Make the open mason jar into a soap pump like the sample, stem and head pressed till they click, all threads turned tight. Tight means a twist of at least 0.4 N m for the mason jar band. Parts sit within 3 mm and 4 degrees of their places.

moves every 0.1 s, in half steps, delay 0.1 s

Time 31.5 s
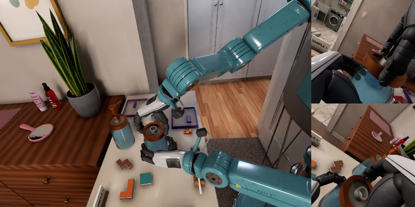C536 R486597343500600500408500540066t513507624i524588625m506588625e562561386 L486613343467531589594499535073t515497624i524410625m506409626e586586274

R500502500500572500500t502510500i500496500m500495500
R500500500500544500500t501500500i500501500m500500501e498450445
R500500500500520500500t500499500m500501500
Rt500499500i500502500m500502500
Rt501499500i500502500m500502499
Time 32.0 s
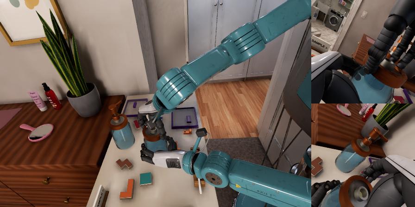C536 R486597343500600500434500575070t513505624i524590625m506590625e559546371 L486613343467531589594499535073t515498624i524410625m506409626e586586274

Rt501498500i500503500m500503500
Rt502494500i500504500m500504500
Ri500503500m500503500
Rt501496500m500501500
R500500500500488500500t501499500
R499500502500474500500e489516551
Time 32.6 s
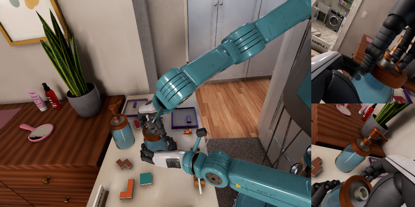C536 R485597343500600499434500575080t514499624i524594625m506594625e559546371 L486613343466531589593500536073t515498624i524410625m506409626e587586274

R501500504500466500500
R501500503500462500500e486506560
R503502499501462498500
R502500501501460498500
R500500500498438499500
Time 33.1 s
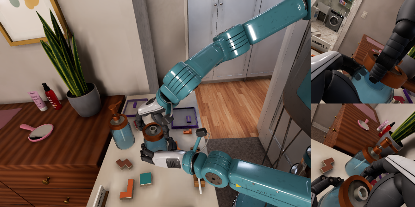C536 R486598343500600500411500546079t515500624i524594625m506594625e557550387 L486613343466531589593500536073t515498624i524410625m506409626e587586274

R499500502498410499500
R501500504500392500500
R499500502500388500500
R498498499498396499500
R497498501498404499500
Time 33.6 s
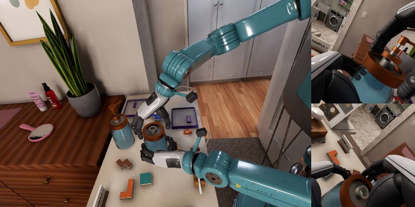C536 R486598344501600501410501457079t515500624i524594625m506594625e558552407 L486613343466531589593500536073t515498624i524410625m506409626e587586274

R497498501497410501500t500505500i500495500m500495500
R497498501498414499500e488472479
R497500501500416500500t500505500i500495500m500495500
R498498499499438502500t500505500i500500501m500501500
R503500497497470501500t500503500i500498500m500499500
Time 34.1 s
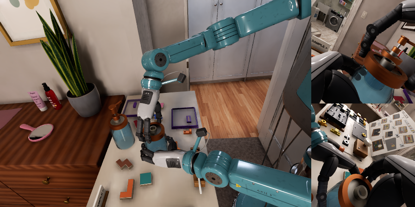C536 R485598344500600500462500407070t515505624i524590625m506590625e555546400 L486613343466531589593500536073t515498624i524410625m506409626e587587274

R502500501500492500500t500509500i500495500m500496500
Rt501515500i499491500m500492500
R498500499502522501500t501518499i499491500m500491499
R500500500502556501500t501519499i499489500m500489499
R501500503500578500500
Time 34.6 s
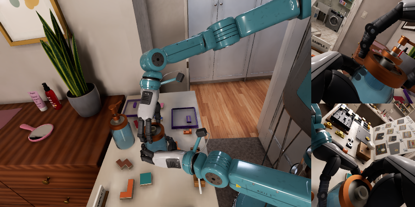C536 R485598344500600501455501411066t515507624i524589625m506588625e555546401 L486613343466531589593499536073t515498624i524410625m506409626e587587274

R502500501498582499500e507502540
R501500498498584499500
R501500498498590499500
R501502498500600500500
R498500499500608500500
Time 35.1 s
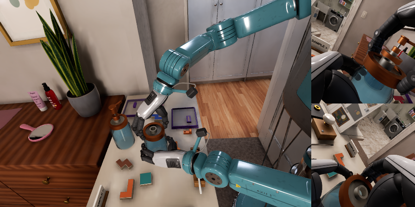C536 R486598344500600500405500469066t515507625i524588625m506588625e556548408 L486613343467531589594500535073t515498624i524410625m506409626e587587274

R498500499500612500500
R498500499500608500500e498490399
R501502498500596500500e499472395
R501502498502586501500t502517499i499492500m500492499e504456390
R500500500502562501500t501507500i500497500m500497500
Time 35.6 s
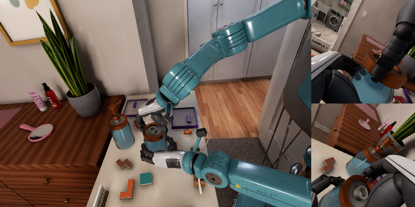C536 R486598343500600499419501559066t515507625i524588626m506588625e556547386 L486613343466531589594499535073t515498624i524410625m506409626e586586274

R499498502500534500500t500499500i500501500m500501500
R499498502500514500500t500499500
R500498500500502500500t500499500i500502500m500502500
R498498499499476502500t500498500i500503500m500502500e486496546
R500500500500446500500t500495500i500505500m500505500
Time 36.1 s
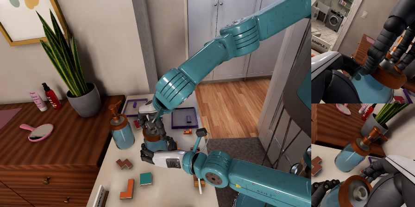C536 R486598343500600500433500574070t514504624i524590625m506590625e557542373 L486613343466531589593500535073t515498624i524410625m506409626e587587274

R503504503501430498500t501495500i500503500
R504504501500416500500m500503500
R502502501500400500500t501499500
R502500501499390497500
R499498502499388497500e507494580
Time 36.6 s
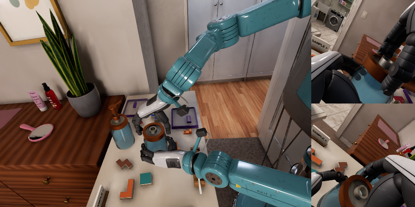C536 R486598344501600501400501497079t515500624i524593626m506594625e554544403 L486613343466531589593499536073t515498624i524410625m506409626e587587274

R499498502498396499500
R497498501497410501500
R498500499497420501500t500502500i500499500m500498500
R498500499500424500500t500505500i500496500m500495500
R497498501500424500500i500495500
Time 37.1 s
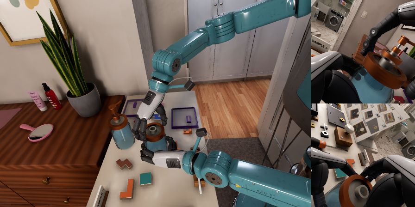C536 R486598344500600501434501425076t515501624i524592626m506592625e555543409 L486613343466531589593500536073t515498624i524410625m506409626e587587274

R500500500500426500500t500505500m500495500
R503500499497450501500t500505500i499500500m500496500
R503500499499478502500i500498500m500498500
Rt500510500i499495500m500496499
R500500500501502498500t500516500i500491500m500492499
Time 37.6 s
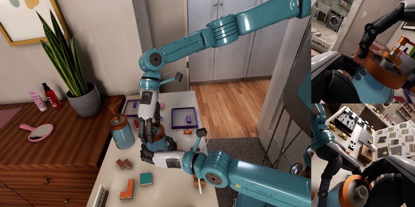C536 R486598344500600500465500406068t516506624i524590625m506589625e554543400 L486613343466531589593500536073t515498624i524410625m506409626e587587274

R500500500501530498500t500517499i499491500m500491499
R500500500502560501500t500519499i500489500m500489499
R502502501499574502500i499489500
R502502501498580499500e507508531
R500500500498584499500t502519499
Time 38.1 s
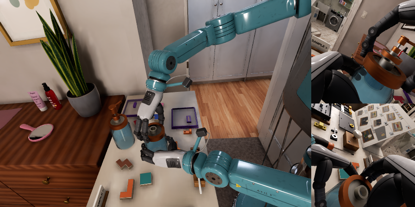C536 R486598344500600500430500429066t514507625i524588625m506588625e555543409 L486613343466531589594500535073t515498624i524410625m506409626e587587274

R501502498500592500500
R501502498500602500500
R501502498500608500500
R499502497500610500500
R498502499500606500500
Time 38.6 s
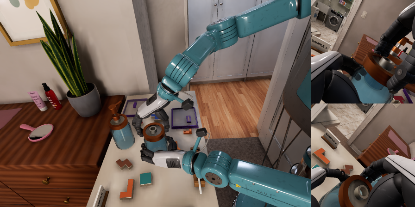C536 R486598344500600499402500520066t514507625i524588625m506587625e555546398 L486613343466531589594500535073t515498624i524410625m506409626e587587274

R501502498500596500500e502478392
R500502500502586501500t503516499i499492500m500492499
R500500500502560501500t501506500i500497500m500497500
R502500501501532498500t501500500i500501500m500501500
R502500501501514498500t500499500i500502500
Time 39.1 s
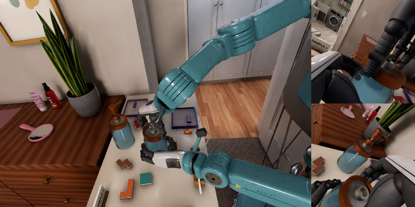C536 R486598344500600500433500574068t513505624i524588625m506588625e557542374 L486613343467531589594499535073t515498624i524410625m506409626e586586274

R500500500500502500500t500498500i500502500m500502500
R500500500500474500500t500498500i500502500m500502500 Lt502479500i499512500m500509499
R500500500500446500500t501496500i500504500m500505500e482510591
R501500503500430500500t501496500
R501500503500414500500
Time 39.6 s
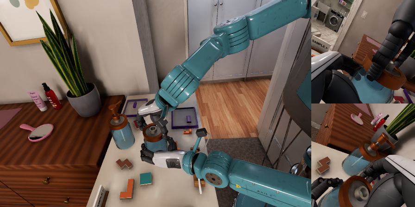C536 R485598344500600500417500556075t514502624i524592625m506592625e555543382 L486613343466531589593500536073t515498624i524410625m506409625e587587274

R502502501501398498500
R502500501499390497500t501499500e503498597
R500500500498388499500
R499500502498398499500e503486551
R497498501498412499500
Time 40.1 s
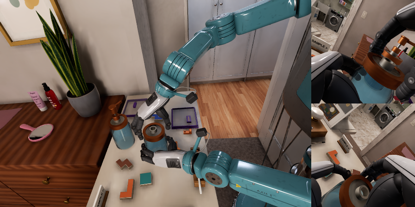C536 R486599344501600501409501458079t515500624i524593625m506594625e555543409 L486613343466531589593500536073t515498624i524410625m506409625e587587274

R496498501498422499500t500502500i499498500m500498500
R497500501498424499500t500505500i499495500m500495500
R497500501500422500500
R498498499499426502500t500505500i500495500m500495500
R501500498499452502500t500505500i500501500m500496500
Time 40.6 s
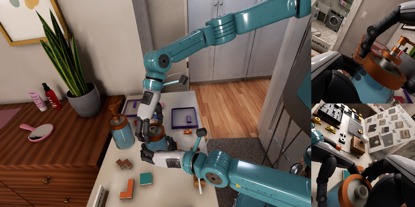C536 R485598344501600500453501412071t515504624i523590625m506590625e554543406 L486613343466531589593500536073t515498624i524410625m506409625e587587274

Ri500498500m500498500
R502500501t500510500i500495500m500496499
R502500501500500500500t500517500i500490500m500492499
R500500500500506500500i500490500m500491499
R500500500500532500500t501519499i499488500m500489499
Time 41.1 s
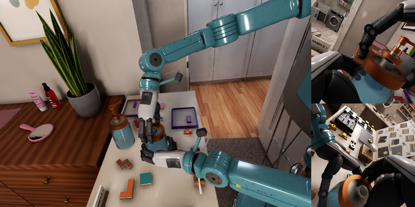C536 R485598344500600500464500407066t515507625i524589625m506588625e554543401 L486613343466531589593500536073t515498624i524410625m506409625e587587274

R500502500502560501500
R502502501500576500500
R502502501498582499500e508506530
R501502498498584499500
R501502498498592499500
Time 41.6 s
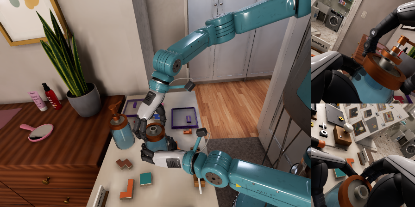C536 R486598344500600500419500442066t514507625i524588625m506587625e555543410 L486613343467531589594500535073t515498624i524410625m506409625e587587274

R501502498500602500500
R501502498500608500500
R499502497500612500500
R499502497500606500500
R501502498500596500500e501480387
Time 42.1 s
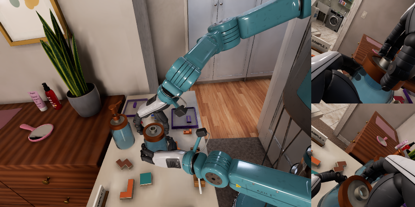C536 R486598344500600499405500532066t514506625i524587625m506587625e554545397 L486613343466531589594500535073t515498624i524410625m506409625e587586274

R501502498500584500500t503515499i499493500m500493499
R501500498503556499500t501505500i500498500m500498500
R503500499503530499500t501500500i500501500m500501500
Rt501499500i500502500m500501500
R502500501500500500500t501498500i500502500m500502500
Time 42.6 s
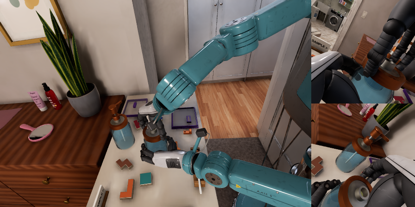C536 R486598343500600500434500575069t513505624i524588625m506588625e557541374 L486613343467531589594499535073t515498624i524410625m506409625e586587274

R500500500498472499500t501498500i500502500m500502500
R500500500500444500500t501495500i500504500m500505500e480508592
R501500503500428500500t501496500i500504500m501505500
R501502503501412498500
R502502501501398498500m501501500
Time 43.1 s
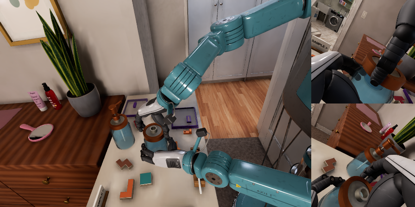C536 R486598344499600500409499541078t514500624i524593625m506594625e554543388 L486613343466531589593500536073t515498624i524410625m506409625e587587274

R502500501499390497500t501500500e504494595
R499500502498388499500
R497498501498400499500e504486547
R498500499498414499500
R498498499498422499500t500503500i500497500m500497500
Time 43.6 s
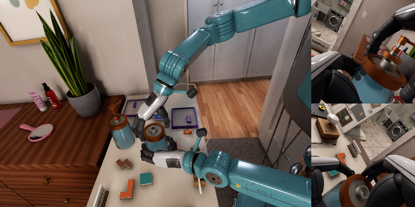C536 R486598344500600501418501443079t515500624i524594625m507594625e555541410 L486613343466531589593500536073t515498624i524410625m506409625e587587274

R497498501500424500500t500505500i500495500m500495500
R497498501500422500500t500505500i500495500m500495500
R498500499500428500500t500505500i500495500m500495500
R501500498497456501500t500502500i500499500m500499500
R503500499t500507501i500496501m500497500
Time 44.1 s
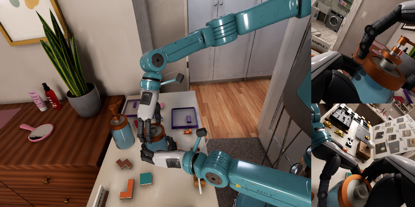C536 R485598344500600500464500407069t515505624i524589625m507589625e554543400 L486613343466531589593500536073t515498624i524410625m506409625e587587274

Rt500514500i500493500m500494499
Rt501519499i499490500m500492499
R500502500502506501500t501525497i499487499m500488498 Lt501470498i499515500m500511499
R500502500502532501500t503543490i498477498m500479496 Lt503452490i499525498m500521496
R500500500500560500500t505555482i498470496m499472493e504492556 Lt505440483i498532496m499528494
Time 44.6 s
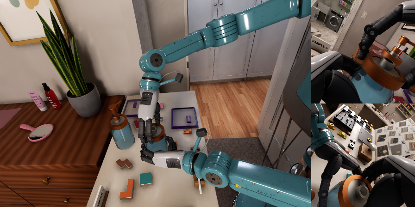C536 R485598344500600500461500408066t514507625i524588625m506588625e554543401 L486613343466531589593500536073t515498624i524410625m506409625e587587274

R502500501498574499500t506555482e506492550 Lt505440482
R503500499498578499500t507557479i497467494m499469492e508510528 Lt505440481i497533495m499529493
R501500496498580499500e509528505
R501500498500588500500 Li498534495
R501500498500596500500
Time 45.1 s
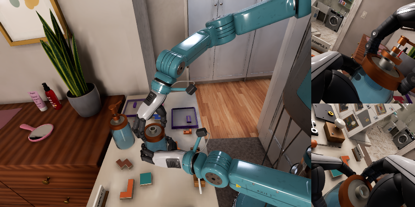C536 R486598344500600500411500454064t513509625i524588625m506588625e556545410 L486613343466531589594500535071t514496625i524410625m506409625e587587274

R501500498500590500500
R501498498500578500500
R499498502500550500500t514557479i497468495
R499498502500522500500
Rt522557480i495470495
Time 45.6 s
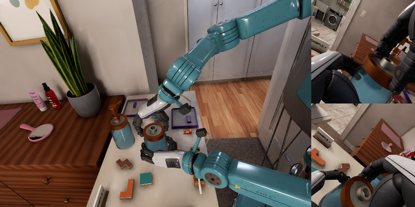C536 R486598343499600499401499513062t502509623i527585625m508588625e555547400 L486613343468531589594499534071t514496624i525410625m507409625e586586273

Rt523557479m497468491
R499500502501506498500t524557479
R499500502501514498500t524558478
R499500502501526498500t525558478 Lt508440481
R499500502501524498500
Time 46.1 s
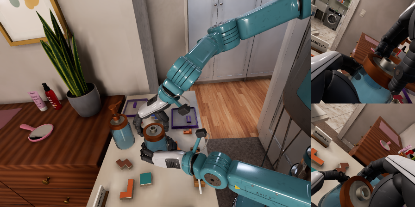C536 R486598343500600499402500520062t505509624i527585625m508587625e555547398 L486613343469531590594499533071t513496624i525410625m507409625e585585272

Rt525559477i493469494
hold
hold
R497498501500498500500 L495500503
R495498503500488500500 L491500503
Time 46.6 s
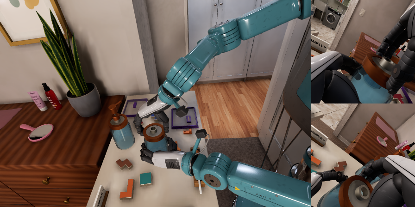C536 R486598343500600500402500519063t508508624i527586625m508587625e555547398 L486613342470532590595499532071t514496624i525410625m507409625e584585271

R495498503500484500500 L486500506
R494498500500484500500t521559476i494468494m497470492 L479500508
R490498499501492498500 L474500509
R486500498 L472500508t509440481i496533495
R484500499t517557477i496465494m499470492 L475500507
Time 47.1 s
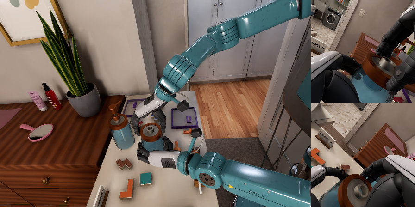C536 R483598345500600500400499505063t516509625i524588625m505587625e555547400 L482613344469531590595499533071t514497624i525411625m507409625e580582274

R484500499 L478500504
R485498500498506499500 L484500504
R488498498
hold
hold
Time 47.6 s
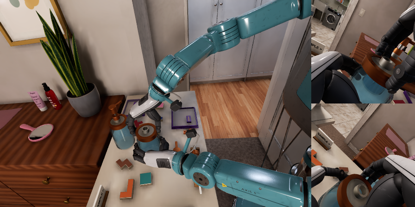C536 R479598345500600500400500503063t517508625i524587625m504585625e555546398 L480613344469532590595499533071t515496624i524410625m507409625e577580275

Rt514558477m501472492
hold
R498500499500506500500
R498500499500496500500
R498498499500488500500t512547487i496474497m500479495 Lt507452490i497526498m499523496
R498500499499492502500t503517499i498491500m500493499e498494508 Lt502483500i499509501m500508500
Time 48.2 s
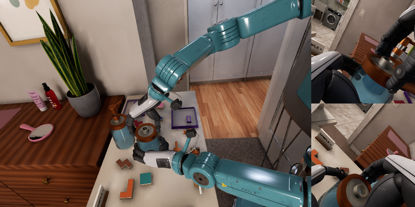C536 R479598346500600500400500498063t519508625i524588625m505585625e555546399 L479613344469532590594499533071t515496624i524410625m507409625e577580275

Rt497500500i501500500m500501500 Lt499500500i500499500m500499500
Rt497499500i501501500m500502500 Lt499501500i500499500m500499500
Rt498499499i500502500m500502500 Lt500501500i500498500m500498500
Rt500499499i500502500m500503500 Lt500501500i500498500m500498500
Rt500497499i500506500m501506500 Lt500504499i500495500m500495500
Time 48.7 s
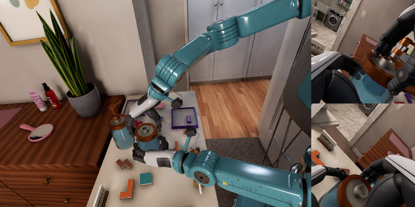C536 R479598346500600500400500496069t517505624i524590625m505588625e554545400 L479613344467531589594500535077t515499624i524407625m507407626e579581277

Rt499490499i500510500m501512500 Lt500510499i500491500m500490500
Rt499490500i499510500m501512500 Lt500510500i500491500m500488500
Rt499495501m501507500 Lt500506500i500493499
R502494501t499507501i500496500m501496500 L501496496t500500501i500498500m500497500
R502472501498500499500t499515501i500489500m501488500 L511484470i500501500m500501499
